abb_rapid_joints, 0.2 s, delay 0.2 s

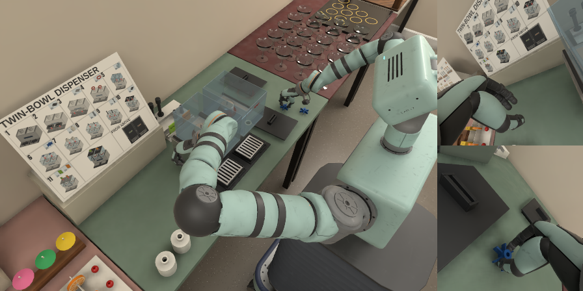R joints 68 82 -99 104 40 -27 79, 486 -364 813, 0 0 -100, 99 16 0, 4, tips 13 27 104, 13 50 105, 6 37 53. L joints 112 76 -102 123 97 -96 137, 482 260 1042, 0 1 -100, -82 -57 0, 20, tips 13 -23 104, 18 -56 106, 3 -55 105. Torso joints 254. Base. Camera 65 618 1807, 40 -48 -78, -76 -64 1
T_ROB_R: MoveAbsJ [68.3,81.8,-99.0,103.9,39.7,-27.1,79.2], vmax, fine, tool0;
T_ROB_R: g_MoveTo 4.5;
T_ROB_R: Set_thumb [12.8,26.8,103.9];
T_ROB_R: Set_index [13.0,50.4,105.2];
T_ROB_R: Set_middle [5.7,37.3,53.3];
T_ROB_L: MoveAbsJ [112.2,76.2,-102.5,123.5,96.9,-96.3,137.2], vmax, fine, tool0;
T_ROB_L: g_MoveTo 19.8;
T_ROB_L: Set_thumb [12.6,-23.1,104.4];
T_ROB_L: Set_index [18.1,-55.7,105.5];
T_ROB_L: Set_middle [3.1,-55.3,105.0];
Set_torso [254.3];
Set_base [0.0,0.0,0.0];

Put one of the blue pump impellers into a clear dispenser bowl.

T_ROB_R: MoveAbsJ [76.3,85.3,-101.3,109.0,49.9,-31.1,74.6], vmax, fine, tool0;
T_ROB_R: g_MoveTo 0.0;
T_ROB_R: Set_thumb [13.7,38.8,100.0];
T_ROB_R: Set_index [14.8,37.5,100.4];
T_ROB_R: Set_middle [5.6,37.3,53.1];
T_ROB_L: g_MoveTo 19.9;
T_ROB_L: Set_thumb [12.6,-22.9,104.9];
T_ROB_L: Set_index [18.1,-56.2,104.8];
T_ROB_L: Set_middle [3.1,-55.4,104.9];
Set_base [0.1,0.1,0.0];
